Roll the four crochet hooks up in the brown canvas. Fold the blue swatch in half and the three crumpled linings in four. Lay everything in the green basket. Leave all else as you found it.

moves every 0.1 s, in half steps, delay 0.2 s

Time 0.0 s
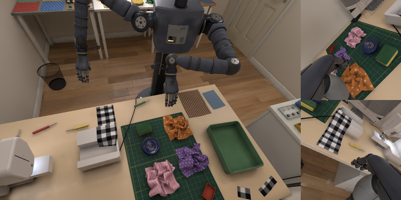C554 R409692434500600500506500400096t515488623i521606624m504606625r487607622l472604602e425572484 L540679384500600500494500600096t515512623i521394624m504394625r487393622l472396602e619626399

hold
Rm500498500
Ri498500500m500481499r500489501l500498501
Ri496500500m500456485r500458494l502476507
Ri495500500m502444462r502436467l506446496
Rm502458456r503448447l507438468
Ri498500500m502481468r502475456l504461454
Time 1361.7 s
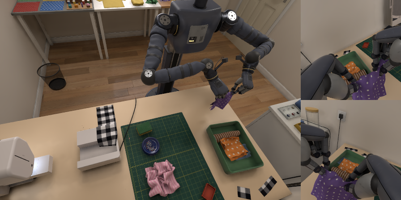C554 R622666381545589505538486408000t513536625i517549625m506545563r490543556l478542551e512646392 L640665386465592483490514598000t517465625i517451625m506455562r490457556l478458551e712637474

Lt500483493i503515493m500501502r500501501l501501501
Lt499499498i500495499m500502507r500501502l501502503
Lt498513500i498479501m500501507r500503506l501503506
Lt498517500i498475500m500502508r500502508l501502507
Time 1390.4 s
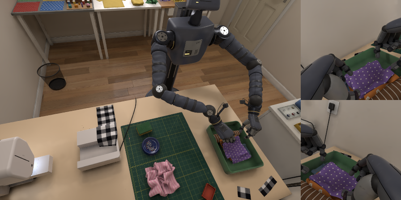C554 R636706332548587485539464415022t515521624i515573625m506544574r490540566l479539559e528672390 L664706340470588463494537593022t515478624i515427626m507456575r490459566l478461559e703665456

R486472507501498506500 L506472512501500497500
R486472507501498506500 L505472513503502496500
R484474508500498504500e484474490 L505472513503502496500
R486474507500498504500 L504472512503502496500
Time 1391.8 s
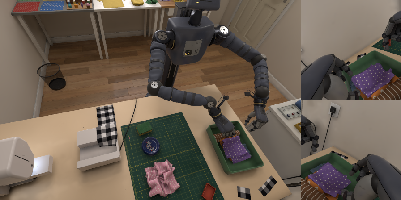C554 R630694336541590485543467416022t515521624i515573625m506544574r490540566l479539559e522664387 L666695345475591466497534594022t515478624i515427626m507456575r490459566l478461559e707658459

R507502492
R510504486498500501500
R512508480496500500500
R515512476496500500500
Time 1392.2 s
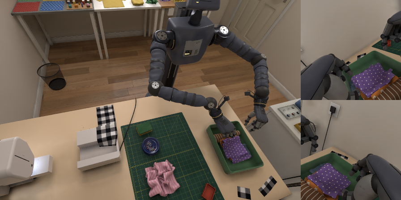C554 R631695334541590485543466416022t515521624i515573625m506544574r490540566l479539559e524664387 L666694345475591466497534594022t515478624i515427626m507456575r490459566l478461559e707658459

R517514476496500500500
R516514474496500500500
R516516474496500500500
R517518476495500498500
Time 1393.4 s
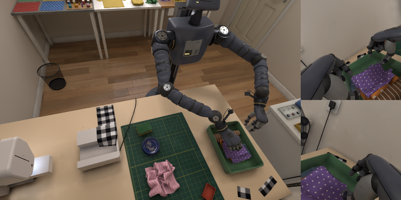C554 R641708318541588476543458420022t515521624i515573625m506544574r490540566l479539559e541668390 L666695345475591466497534594022t515478624i515427626m507456575r490459566l478461559e707658459

R510532488496500500500
R508532489
R507530492
R505528493
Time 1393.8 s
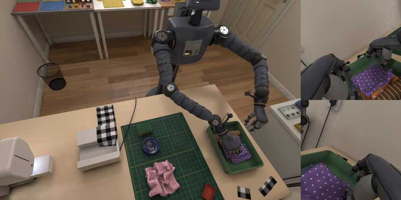C554 R643714315541587474543456421022t515521624i515573625m506544574r490540566l479539559e547671392 L666695345475591466497534594022t515478624i515427626m507456575r490459566l478461559e707658459

R505524497
R502516499
R502510499
hold
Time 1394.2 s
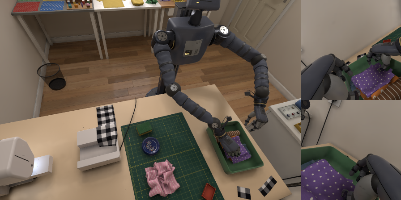C554 R644719314541587473543456421022t515521624i515573625m506544574r490540566l479539559e551672394 L666695345475591466497534594022t515478624i515427626m507456575r490459566l478461559e707658459

hold
hold
R499502498
R499506498
R500506500
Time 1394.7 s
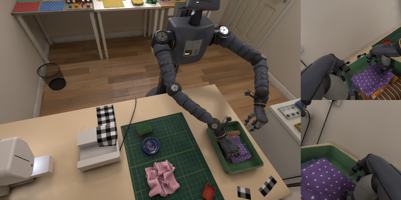C554 R644720314541587473542456421022t515521624i515573625m506544574r490540566l479539559e552672394 L666695345475591466497534594022t515478624i515427626m507456575r490459566l478461559e707658459

R501506502
R501506502
R500506500
hold
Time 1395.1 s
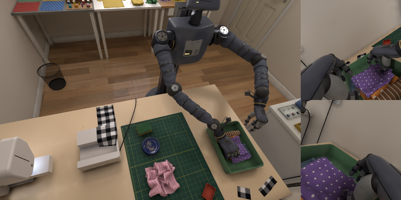C554 R644721314541587473542456421022t515521624i515573625m506544574r490540566l479539559e552673394 L666695345475591466497534594022t515478624i515427626m507456575r490459566l478461559e707658459

hold
hold
R500502500
R500504500
R501504502
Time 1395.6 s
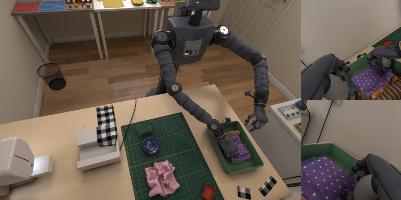C554 R644722314541587473542456421022t515521624i515573625m506544574r490540566l479539559e553673395 L666695345475591466497534594022t515478624i515427626m507456575r490459566l478461559e707658459

R500504500
hold
hold
hold
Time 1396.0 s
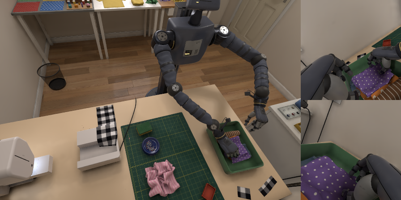C554 R644723314541587473542456421022t515521624i515573625m506544574r490540566l479539559e553673395 L666695345475591466497534594022t515478624i515427626m507456575r490459566l478461559e707658459

hold
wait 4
Re504512507
Re506520512
Re507522514
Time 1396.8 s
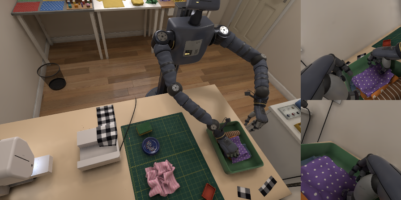C554 R644723314541587473543456421022t515521624i515573625m506544574r490540566l479539559e553674395 L666694345475591466497534594022t515478624i515427626m507456575r490459566l478461559e707658459

Re509520513
hold
R502502499
R504502498
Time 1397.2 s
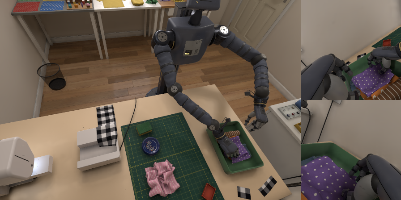C554 R644723314541587474543456421021t515521624i515573625m506544574r490540566l479539559e555678398 L666695345475591466497534594022t515478624i515427626m507456575r490459566l478461559e707658459

R505502497
R506504495
R508504494
R508502494
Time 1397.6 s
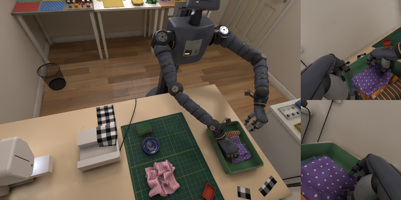C554 R645723313541587473542456421021t515522624i515573625m506544574r490540566l479539559e557676398 L666694345475591466497534594022t515478624i515427626m507456575r490459566l478461559e707658459

R510502493
R511504492
R511504492
R510502493t501499501
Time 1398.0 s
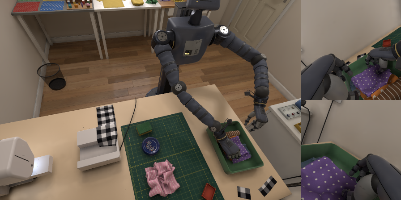C554 R647723312541587474543456421021t515522624i515573625m506544574r490540566l479539559e562673399 L666694345475591466497535594022t515478624i515427626m507456575r490459566l478461559e707658459

R508502494500500500500
R506502495e548474518
R504502495t500499500e543476518
hold
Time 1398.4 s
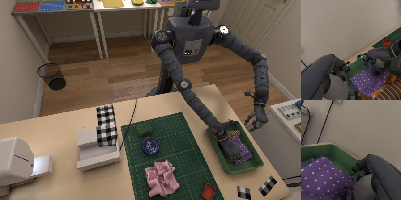C554 R648723311541587474543456421022t515521625i515573625m506544574r490540566l479539559e570668401 L666694345475591466497534594022t515478624i515427626m507456575r490459566l478461559e707658459

R502502499
hold
hold
hold
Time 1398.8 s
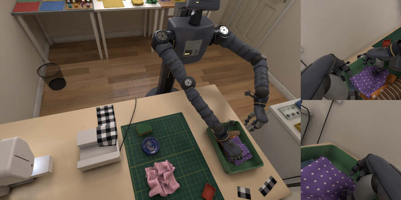C554 R649723311541587474543456421022t515521625i515573625m506544574r490540566l479539559e573666402 L666694345475591466497534594022t515478624i515427626m507456575r490459566l478461559e707658459

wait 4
R502498499t500502500e508494507
R502494499t500507499i501494499r500500499e518486509
Rt500503500i500497500r499500500e514488506
Rt500507499i500494499r500500499
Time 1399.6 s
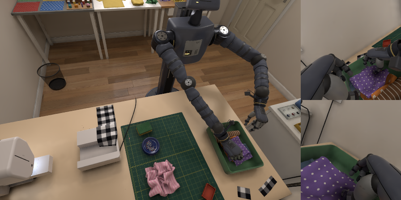C554 R649723311541587474543456421022t515521625i515573625m506544574r490540566l479539559e574666402 L666694345475591466497535594022t515478624i515427626m507456575r490459566l478461559e707658459

Rt499499500i499501500r500500501
Ri500501500
Ri500502501
Rt500498500
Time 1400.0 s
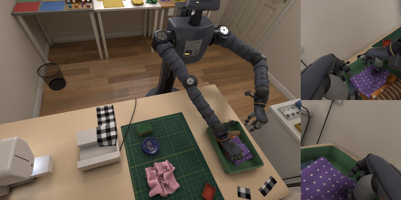C554 R649722310541587474543456421015t515526624i515568625m507544574r490540566l479539559e576664403 L666695345475591466497534594022t515478624i515427626m507456575r490459566l478461559e707658459

hold
hold
hold
hold
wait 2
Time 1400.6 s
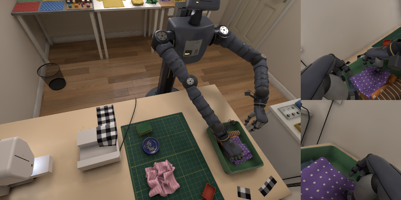C554 R649722310541587474543456421018t515523624i515570626m507544574r490540567l479539560e576664403 L666695345475591466497534594022t515478624i515427626m507456575r490459566l478461559e707658459

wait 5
Re498492496
hold
R501500502
hold
Re495496496
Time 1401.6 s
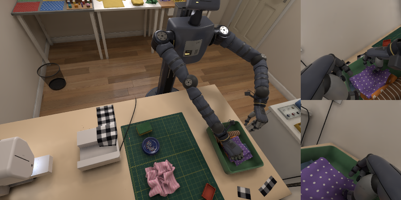C554 R649723310541587474543456421018t515523624i515570626m507544574r490540567l479539560e575663402 L666695345475591466497534594022t515478624i515427626m507456575r490459566l478461559e707658459

hold
hold
R501480493e495494494
R503462485e487500493
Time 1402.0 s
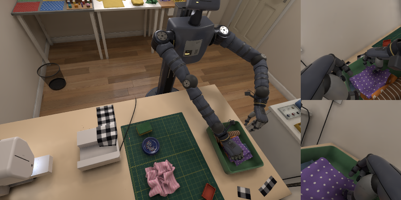C554 R649722310541587474543456421018t515523624i515570626m507544574r490540567l479539560e575663402 L666694345475591466497534594022t515478624i515427626m507456575r490459566l478461559e707658459

R500460487499500498500e471538497
R493474504500500500500e453580504
R489472522e439590509
R479462529500502500500e436574506
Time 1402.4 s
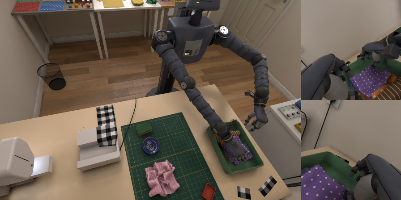C554 R649715309541587474543456421018t515523624i515570626m507544574r490540567l479539560e569670401 L666694345475591466497535594022t515478624i515427626m507456575r490459566l478461559e707658459

R470448534499500503500e431552498
R461444534501500506500e431536493
R448448529500500509500e437528492
R440452522501500511500e442518492
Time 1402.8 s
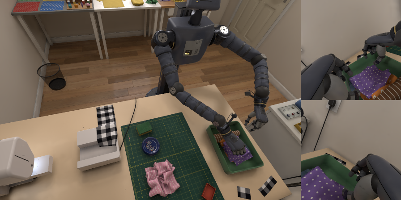C554 R643706315538588473543457421018t515523624i515570626m507544574r490540567l479539560e555683402 L666695345475591466497534594022t515478624i515427626m507456575r490459566l478461559e707658459

R433456515501502511500e443510491 L500498500
R430464512499502512500
R426472505500500513500
R423480499500500513500e453504495
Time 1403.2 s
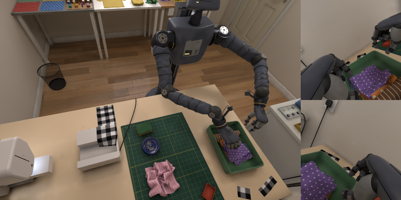C554 R628697319531591472545460420018t515523624i515570626m507544574r490540567l479539560e542687400 L666694345475591466497534594022t515478624i515427626m507456575r490459566l478461559e707658459

R421486496500500513500e455504496
R422496493501498515500
R420498490501498515500
R420500490500498513500
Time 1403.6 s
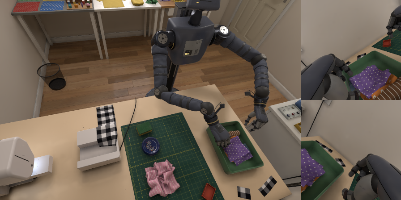C554 R611694319521594472549465420018t515523624i515570626m507544574r490540567l479539560e531688400 L666695345475591466497534594022t515478624i515427626m507456575r490459566l478461559e707658459

R422502489500498513500
R421502487500498513500
R420502485500500513500
R420504485500500513500
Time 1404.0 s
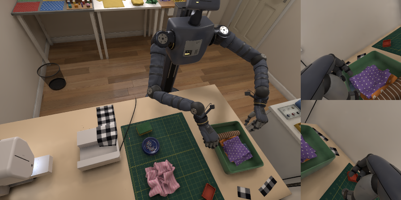C554 R593695317512595472553470421018t515523624i515570626m507544574r490540567l479539560e520687399 L666694345475591466497534594022t515478624i515427626m507456575r490459566l478461559e707658459

R422504484500498513500
R422504484500498513500
R421504483500500513500
R421506483500500513500
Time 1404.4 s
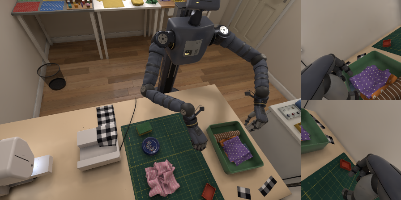C554 R576696314502596472556476421018t515523624i515570626m507544574r490540567l479539560e510684400 L666694345475591466497534594022t515478624i515427626m507456575r490459566l478461559e707658459

R423506482499498512500
R424508479499496512500
R424510476499496512500
R424514474501498511500
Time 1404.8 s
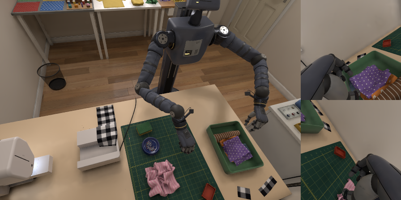C554 R559697310494596472559481422018t515523624i515570626m507544574r490540567l479539560e501681401 L666694345475591466497534594022t515478624i515427626m507456575r490459566l478461559e707658459

R427518473501498511500
R428522470501496511500
R430526469501496511500
R431526468499496512500
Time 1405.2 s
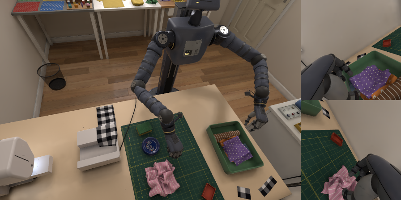C554 R543701304487595473563487423018t515523624i515570626m507544574r490540567l479539560e496678402 L666694345475591466497534594022t515478624i515427626m507456575r490459566l478461559e707658459

R435530466499496512500
R437532465500496509500
R443528469500496509500
R452524473500498509500
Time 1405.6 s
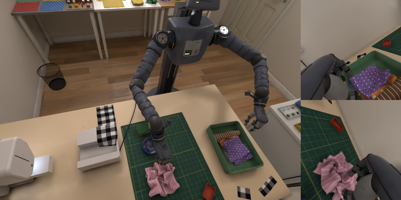C554 R528708297480594472566492425018t515523624i515570626m507544574r490540567l479539560e495676401 L666694345475591466497534594022t515478624i515427626m507456575r490459566l478461559e707658459

R465518480
R477512487499498503500
R489506492499498503500
hold
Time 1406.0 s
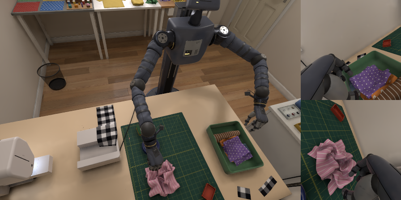C554 R520712292477593472567495426018t515523624i515570626m507544574r490540567l479539560e496674399 L666694345475591466497534594022t515478624i515427626m507456575r490459566l478461559e707658459

hold
hold
R496502502t500507500i500492500
R494504501t500505500i500494500r500500499
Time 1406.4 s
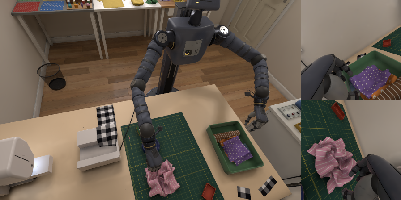C554 R519712292476593472568495426018t515523624i515570626m507544574r490540567l479539560e497674398 L666694345475591466497534594022t515478624i515427626m507456575r490459566l478461559e707658459

R494508501498498501500t501507499i501493498m500500499l500500499
R492512502t500502500i500496500m500500501l500500501
R492516502496496502500t500503500i500496500l500500501
R489518501496496502500i500498501m500500501
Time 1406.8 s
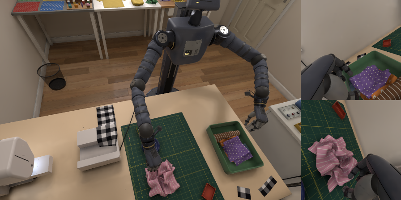C554 R518714292476593471568495427008t515530624i516562625m507544574r490540566l479539559e496674399 L666694345475591466497534594022t515478624i515427626m507456575r490459566l478461559e707658459

R489520501496494502500t500503500i500497500
R491518500495494503500t500504500l500500499
R494520501495494503500t500502500
R495522503496494502500t500507498i501491497m500500498r500500499
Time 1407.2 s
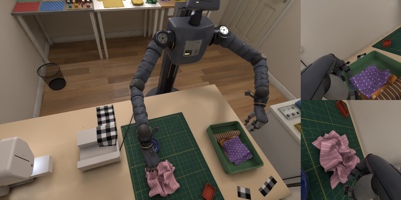C554 R516718292476591467571494430003t515533624i516559626m507544575r490540566l479539560e495676401 L666694345475591466497534594022t515478624i515427626m507456575r490459566l478461559e707658459

R496522502496494502500t500501500i500499500m499500500r500500501
R498522501495494503500t500504499i501495499m500500499r500501500
R498522501t501509497i501492497m500500497r500501498l501500498
R500522500496496502500t500499501i500503501m500500501r499500500l501500500
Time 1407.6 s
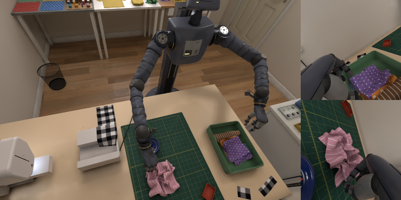C554 R515722292476590463574493434000t515536623i516555625m506544574r490540566l478539559e495678402 L666694345475591466497534594022t515478624i515427626m507456575r490459566l478461559e707658459

R505520497m500500501r500500501l500500501
R507518496
R508514494r500500501
R508510494
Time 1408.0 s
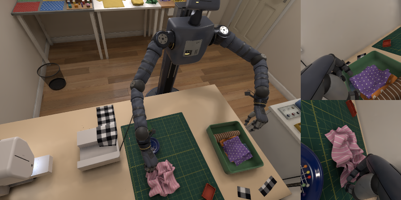C554 R515727292476589462576493435000t515536624i516557626m506544574r490540566l478539560e496679402 L666694345475591466497534594022t515478624i515427626m507456575r490459566l478461559e707658459

R508506494
R504504495
hold
hold
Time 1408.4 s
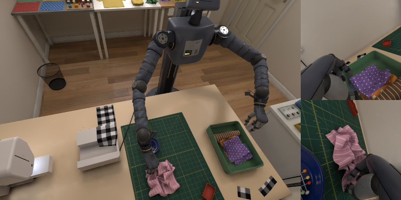C554 R517728290475589461576493435001t515535625i516558626m506544574r490540566l478539560e499679401 L666694345475591466497535594022t515478624i515427626m507456575r490459566l478461559e707658459

R501504497t501497500i499504500
R504502495t501487500i499512500
R504502495t501484499i499512499
R504502495t501485499i499509500
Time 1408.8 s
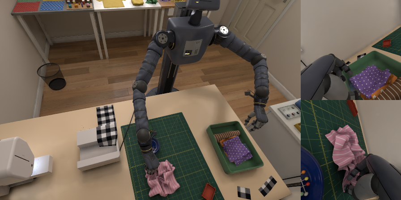C554 R517728290475589462576493435005t514532624i516562626m506544574r490540566l478539560e500679400 L666694346475591466497535594022t515478624i515427626m507456575r490459566l478461559e707658459

R504502498t501488499
R504502498t502492500
R503500496
R504500495t502498501
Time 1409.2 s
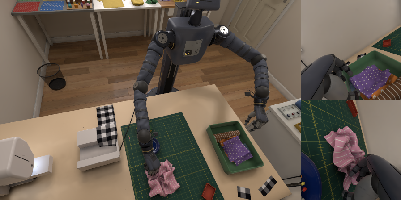C554 R518728289475589462576493435023t514519623i515570626m506544574r490540566l478539560e501678399 L666694345475591466497534594022t515478624i515427626m507456575r490459566l478461559e707658459

R504502495t502500501
R504502495t502502501
Rt502504501
R502502499t502506501
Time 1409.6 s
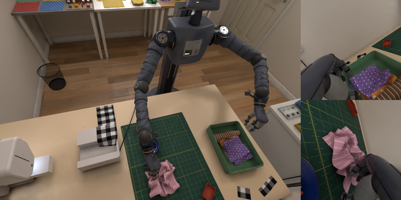C554 R519728288475589462576493435027t515515624i515571626m506544574r490540566l478539560e502678398 L666694346475591466497535594022t515478624i515427626m507456575r490459566l478461559e707658459

Rt502507501
Rt502508500
Rt502508500
Rt501508499i500494499
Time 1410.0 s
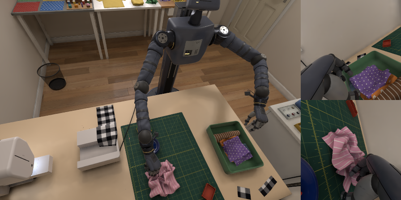C554 R519728288475589462576493435023t515519625i515571626m506544574r490540566l478539560e502678398 L666694346475591466497535594022t515478624i515427626m507456575r490459566l478461559e707658459

R502498499t501514499i501488500
R502494499t501506499i501495499r500500499
R499492498t501511497i502490497m500500498r500500498l501500498
R499490498t501517495i503483494m500500497r500500497l501500497
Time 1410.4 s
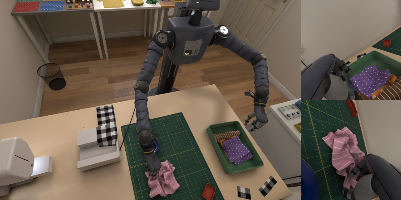C554 R519728288475589462576493435008t516530624i516562626m506544574r490540566l478539560e502678398 L666695345475591466497534594022t515478624i515427626m507456575r490459566l478461559e707658459

Rt499501501i499499501m500500501r500500501l501500500
R501498497t499497502
R502500495t499494502i498507502m500500502r500500502l500500502
R501500493498498501500t501507498i501493498m500500499r500500499l500500499
